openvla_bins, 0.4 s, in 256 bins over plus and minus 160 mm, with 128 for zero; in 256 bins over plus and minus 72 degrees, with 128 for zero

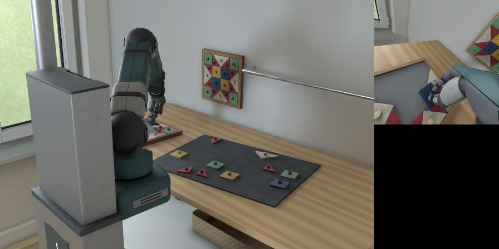R -145 -26 1940, -27 91 31, 42 -18 89, 0, tips 15 36 124, 16 59 125, 7 44 69. Base. Camera 710, 0 -94 -34

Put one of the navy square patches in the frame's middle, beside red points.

127 131 136 128 128 128 0 128 128 128 128 128 128 128 128 128 128 128 128
